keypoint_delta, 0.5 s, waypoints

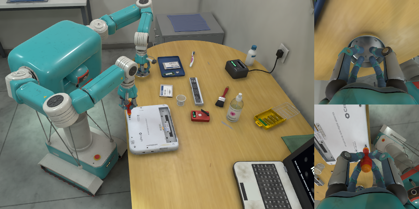R -105 796 814, -2 100 2, -73 -3 68, 17, tips 0 -16 122, 14 0 122, 0 14 122, -16 0 122. L -63 899 1207, 0 100 0, 16 0 -99, 22, tips 0 17 123, 17 0 123, 0 -18 124, -17 0 123. Base. Camera 1674, 2 69 72, 100 -3 0

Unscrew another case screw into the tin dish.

R497500502472499505541500496t500530477i461507464m505460462r539508465 L500500500499501505500501496t500500500i500500500m500500500r500500500 B500500500
